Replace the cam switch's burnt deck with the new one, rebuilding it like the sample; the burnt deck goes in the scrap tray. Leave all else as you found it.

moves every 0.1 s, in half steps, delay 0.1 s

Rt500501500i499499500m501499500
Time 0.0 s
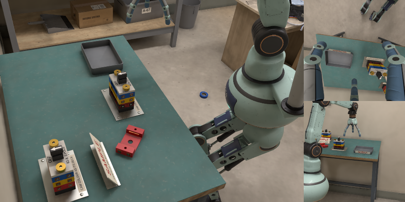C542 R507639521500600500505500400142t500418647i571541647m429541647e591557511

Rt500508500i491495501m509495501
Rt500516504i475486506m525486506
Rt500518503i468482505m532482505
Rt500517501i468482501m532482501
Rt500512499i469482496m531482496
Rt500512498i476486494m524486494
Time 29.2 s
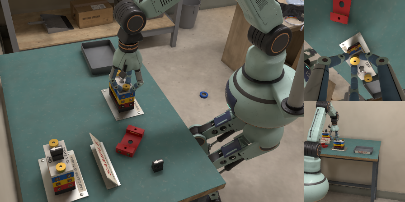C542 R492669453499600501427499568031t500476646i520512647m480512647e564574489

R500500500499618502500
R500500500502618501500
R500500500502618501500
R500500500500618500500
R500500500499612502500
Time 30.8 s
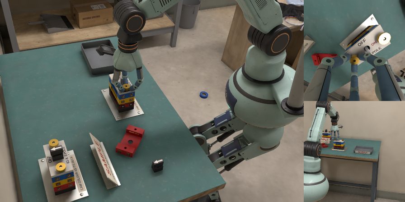C542 R492669453500600501572499569022t500480647i517510648m485508647e564575489

Rt500508497i489494495m507496496
R500500500500492500500
R501498498500452500500i491495495m508496496
R501498498500408500500
R500498500500388500500i491493495m509496496
R500498500500384500500t500507497i490491494m510496495
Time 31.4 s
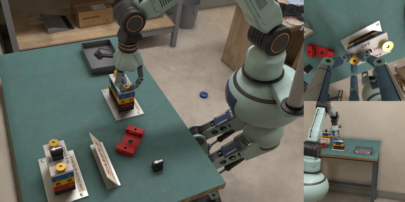C542 R492669453500600501544499590019t500482646i515511647m485507647e564575488

R500498500500380500500t500508497i489490494m512496495
R500498500499380497500t500508496m512496494
R500498500499382497500i489489494m513496494
R501500498500382500500i489489493
R501498498500382500500m513497494
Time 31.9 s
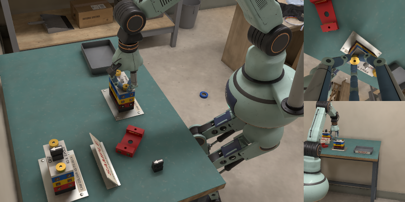C542 R492669453499600501432499573019t500483646i515511647m485507647e565574489

R501498498500382500500
R501498498499382497500
R501498498499380497500
R501498498500382500500i490489494
R501498498500382500500
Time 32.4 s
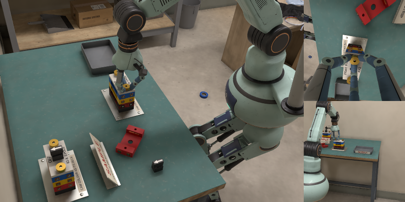C542 R492669453500600500401500483019t500483646i515510647m485508647e564574489

R502498496501380498500
R502498496501382498500
R504498497500382500500
R503498499500384500500i491489494m514498494
R503498499501382498500
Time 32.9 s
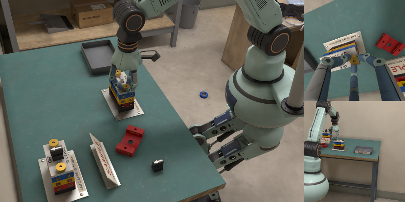C542 R492669453500600500470500405019t500482646i515510647m485507647e564574489

R503498499501382498500
R504498500501382498500
R504498502501382498500
R504498502501384498500
R502498501498380499500
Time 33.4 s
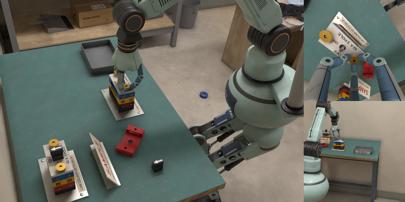C542 R492669453500600501571500429019t500481646i515509647m486507646e564575488

R502498501498382499500
R501498503500390500500
R501498503502430501500
hold
R499498502500496500500
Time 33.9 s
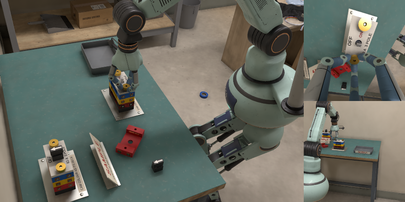C542 R492669453500600501599500517019t500482646i516508647m487508646e564575488

hold
Ri488491493m512498494
Rt500507498i491493496m509498496
Rt500502500i497498499m503499499
Rt500499500i501500500m499500500
Rt500497500i503501500m498501500
Rt500495499i504502499m497503499
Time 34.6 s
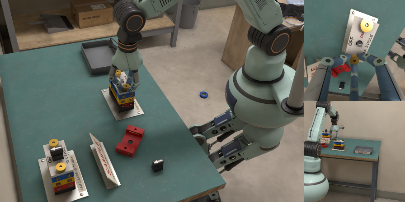C542 R492669453500600501598500519022t500480647i517510648m485508647e564575488

R502500501
Rt500499500
Rm497501500
R500500500500508500500
R498500499500550500500m498501501
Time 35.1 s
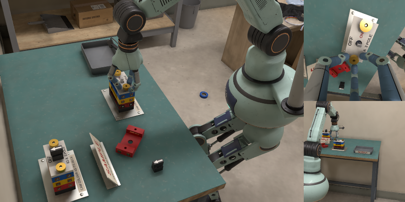C542 R492669453500600501598500518030t500477647i521511647m481511646e564574489

R500500500500594500500t500499500
R500500500500614500500
R500500500500616500500
R500500500500618500500
R500500500500618500500
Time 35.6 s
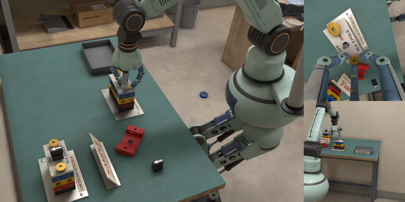C542 R492669453500600500576500435031t500476647i521511647m480512647e564575489

R500500500502618501500
R500500500502618501500
R500500500500618500500
R500500500499618502500
R500500500499618502500
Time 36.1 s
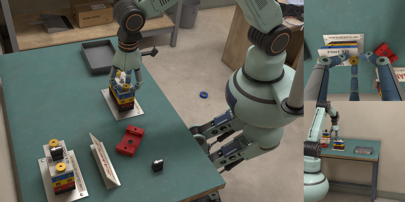C542 R492669453500600500476500403031t500476647i521511647m480512647e564574489

R500500500500616500500
R500500500500618500500
R500500500500618500500
R500500500500618500500
R500500500500616500500
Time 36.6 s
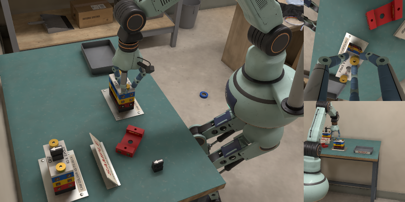C542 R492669453500600500403500477031t500476647i521511647m480512647e565574489

R500500500502618501500
R500500500501618503500
R500500500499620502500
R500500500499618502500
R500500500500616500500
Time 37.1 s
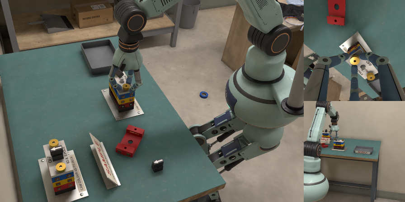C542 R492669453499600500435499576031t500476647i521511647m480512647e565574489

R500500500500618500500
R500500500500618500500
R500500500502620501500
R500500500502618501500
R500500500499610502500
